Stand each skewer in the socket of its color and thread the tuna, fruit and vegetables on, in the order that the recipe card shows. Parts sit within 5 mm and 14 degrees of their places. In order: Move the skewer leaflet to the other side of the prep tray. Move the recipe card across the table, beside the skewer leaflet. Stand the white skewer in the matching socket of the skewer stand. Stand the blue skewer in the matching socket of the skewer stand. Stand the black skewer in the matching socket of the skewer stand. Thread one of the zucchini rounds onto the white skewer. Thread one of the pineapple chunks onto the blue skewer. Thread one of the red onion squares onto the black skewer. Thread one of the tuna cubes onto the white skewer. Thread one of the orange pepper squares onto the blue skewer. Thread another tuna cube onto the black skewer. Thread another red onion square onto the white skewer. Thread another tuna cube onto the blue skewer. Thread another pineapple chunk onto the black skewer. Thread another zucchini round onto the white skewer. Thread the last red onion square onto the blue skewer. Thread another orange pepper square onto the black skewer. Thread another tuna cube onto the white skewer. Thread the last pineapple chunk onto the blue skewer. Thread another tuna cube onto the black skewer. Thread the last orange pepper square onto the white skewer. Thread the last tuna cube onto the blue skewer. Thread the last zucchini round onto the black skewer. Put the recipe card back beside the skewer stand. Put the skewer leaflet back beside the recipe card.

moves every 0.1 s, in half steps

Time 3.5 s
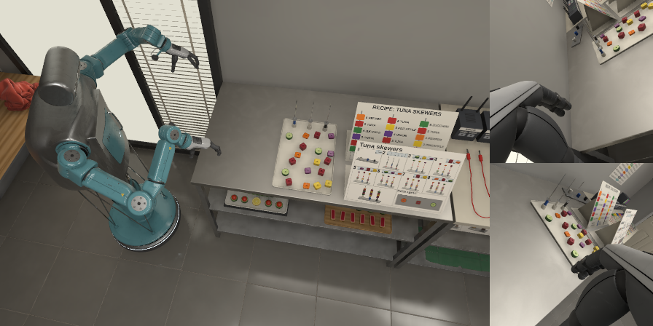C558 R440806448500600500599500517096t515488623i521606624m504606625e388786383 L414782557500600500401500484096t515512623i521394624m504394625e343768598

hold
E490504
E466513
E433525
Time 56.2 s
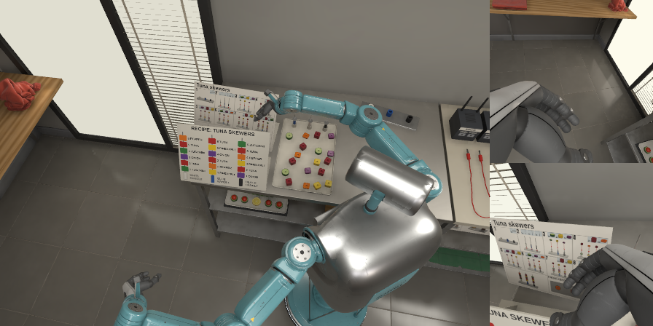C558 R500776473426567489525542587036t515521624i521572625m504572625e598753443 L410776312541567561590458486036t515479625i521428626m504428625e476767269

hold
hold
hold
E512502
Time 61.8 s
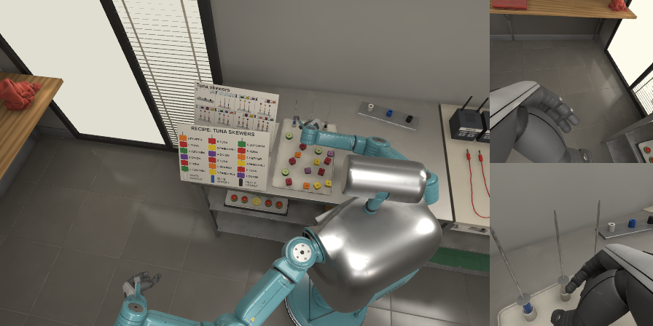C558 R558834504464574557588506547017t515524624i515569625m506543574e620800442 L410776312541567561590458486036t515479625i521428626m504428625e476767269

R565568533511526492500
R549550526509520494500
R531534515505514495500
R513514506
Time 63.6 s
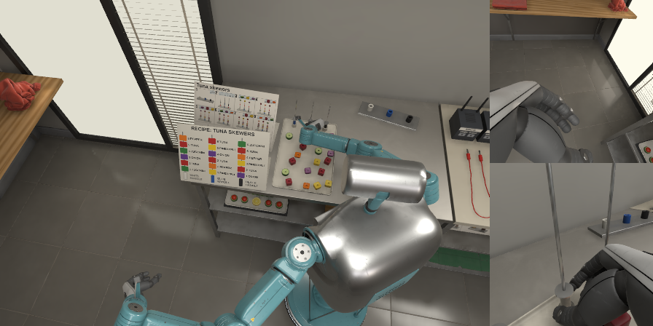C558 R566848518476572565594500535010t515530624i515566625m507543574e612801439 L410776312541567561590458486036t515479625i521428626m504428625e476767269

Rt500504500i500496500
Rt500504500i500496500
Rt500504500i501496500
Rt500504500i501496500
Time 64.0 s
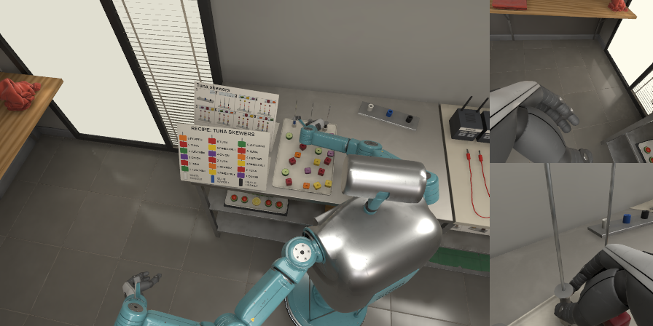C558 R566848518476572565594500535003t515534624i515561625m507543574e613801439 L410776312541567561590458486036t515479625i521428626m504428625e476767269

Rt500501499i500499499
Rt500505498i500495498m500500499
Rt501509497i501491497m500500497
R500496500t501510497i502490497
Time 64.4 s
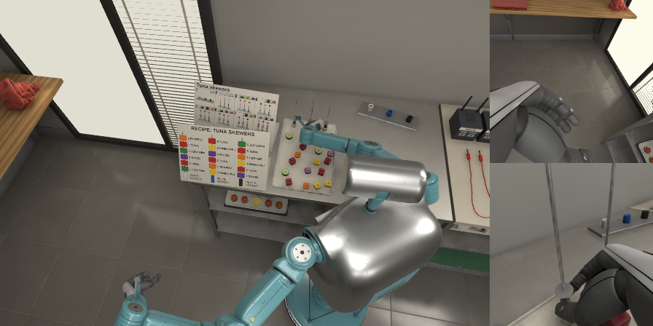C558 R566848518476572565594500535002t515535624i516560625m507544573e613801439 L410776312541567561590458486036t515479625i521428626m504428625e476767269

R500488500t501510497m500500497
R500474500m500500497
R500460500i501491497m500500497
R501452496m500500497
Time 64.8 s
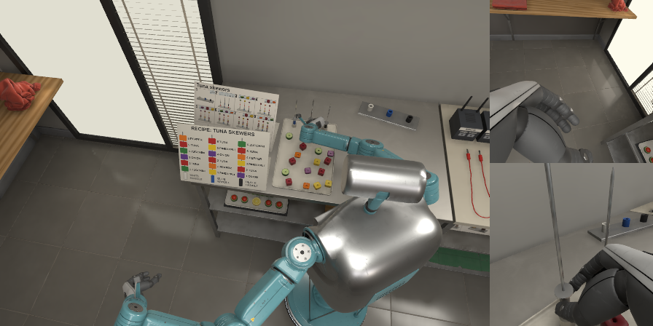C558 R566843518475572565593500535001t515536624i516560625m507544569e614800440 L410776312541567561590458486036t515479625i521428626m504428625e476767269

R507452484500496500500e536490518
R516464463500488500500m500500497e566502517
R528480432500478500500e597516509
R539494410500472500500m500500497e613522498
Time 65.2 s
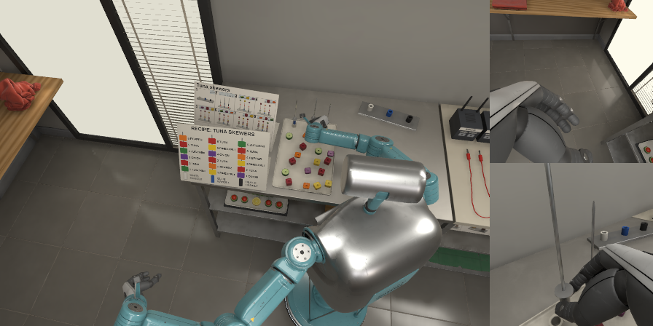C558 R569836510470572563590500543001t515536624i516560625m507544566e627800443 L410776312541567561590458486036t515479625i521428626m504428625e476767269

R544498403500468500500e612518492
R547498410500470500500e605510487
R553498423498474500500m500501498e601500484
R565498444498478498500e598490482
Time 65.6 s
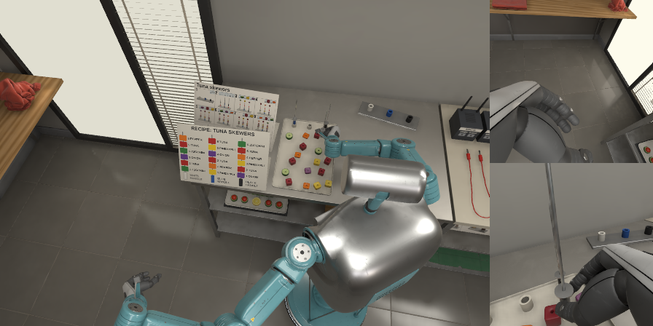C558 R578835491457572555579500561001t515536624i516560625m507544564e650802441 L410776312541567562590458486036t515479625i521428626m504428625e476767269

R575500464500484498500e598480480
R585502487500490500500e600470478
R595502507e599460474
R600500523e590454472
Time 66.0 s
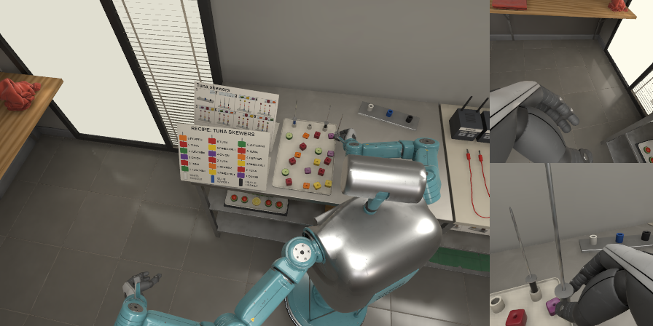C558 R596835487453572552574500567002t515536624i516560625m507545563e670797436 L410776312541567562590458486036t515479625i521428626m504428625e476767269

R598498535500504500500e576452472
R592500547500508500500e561456475
R585500558500510500500e544462482
R579500567500514500500
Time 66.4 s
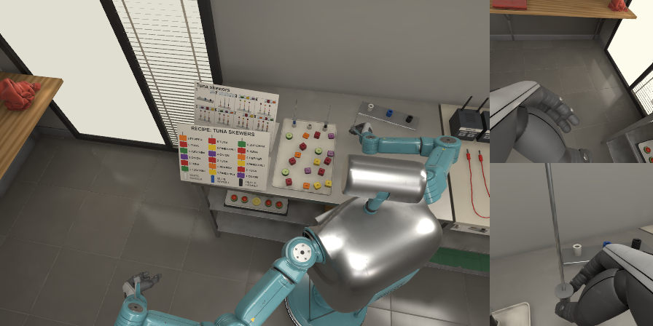C558 R615835497455572554577500564002t515536624i516560625m507545563e684787431 L410776312541567562590458486036t515479625i521428626m504428625e476767269

R575498576500518500500
R569498581500520500500
R566498584500520500500
R566500584500520500500
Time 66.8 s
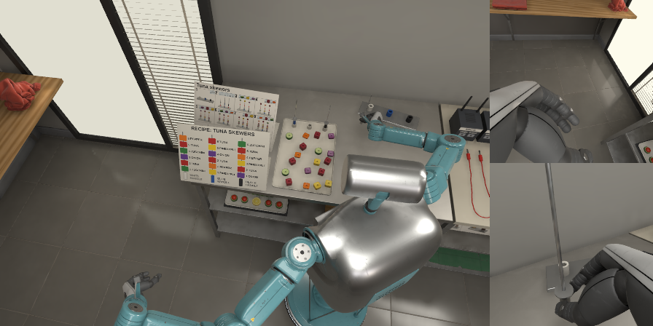C558 R630835514463572559585500553002t515536624i516560625m507545563e684786431 L410776312541567561590458486036t515479625i521428626m504428625e476767269

R566500584500520498500
R563500582500520498500e473502521
R561500579500520500500e468502524
R551500568500516500500e467504522
